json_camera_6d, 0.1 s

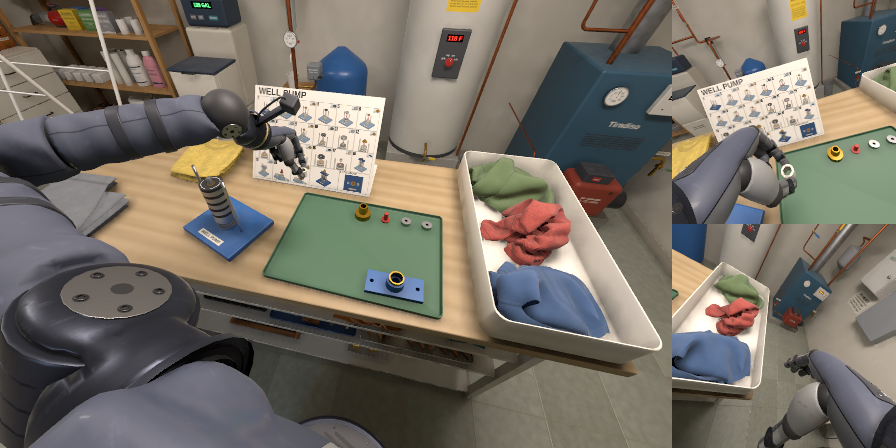R 537 133 301, 0 68 73, 59 -59 55, 96, tips 15 -12 123, 21 106 124, 4 106 125, -13 107 122, -28 104 102. L -80 -126 615, 37 65 66, -10 73 -67, 7, tips 15 -31 124, 15 -61 125, 7 -45 63, -10 -43 56, -22 -42 51. Base. Head 36 47. Camera 585, 0 -68 -73
{"right": {"position": [0.537, 0.133, 0.301], "rotation": [-0.810, -0.430, 0.398, 0.586, -0.592, 0.553], "gripper": 0.096, "thumb": [0.015, -0.012, 0.123], "index": [0.021, 0.106, 0.124], "middle": [0.004, 0.106, 0.125], "ring": [-0.013, 0.107, 0.122], "little": [-0.028, 0.104, 0.102]}, "left": {"position": [-0.080, -0.126, 0.615], "rotation": [0.923, -0.185, -0.337, -0.099, 0.733, -0.673], "gripper": 0.007, "thumb": [0.015, -0.031, 0.124], "index": [0.015, -0.061, 0.125], "middle": [0.007, -0.045, 0.063], "ring": [-0.010, -0.043, 0.056], "little": [-0.022, -0.042, 0.051]}, "base": [0.000, 0.000, 0.000], "head": [0.627, 0.822]}

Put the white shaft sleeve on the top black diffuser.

{"right": {"position": [0.537, 0.133, 0.300], "rotation": [-0.810, -0.430, 0.398, 0.586, -0.592, 0.552], "gripper": 0.096, "thumb": [0.015, -0.012, 0.123], "index": [0.021, 0.106, 0.124], "middle": [0.004, 0.106, 0.125], "ring": [-0.013, 0.107, 0.122], "little": [-0.028, 0.104, 0.102]}, "left": {"position": [-0.134, -0.133, 0.611], "rotation": [0.928, -0.271, -0.258, 0.023, 0.730, -0.683], "gripper": 0.000, "thumb": [0.016, -0.042, 0.121], "index": [0.018, -0.050, 0.121], "middle": [0.007, -0.045, 0.063], "ring": [-0.011, -0.042, 0.057], "little": [-0.022, -0.042, 0.051]}, "base": [0.000, 0.000, 0.000], "head": [0.626, 0.822]}
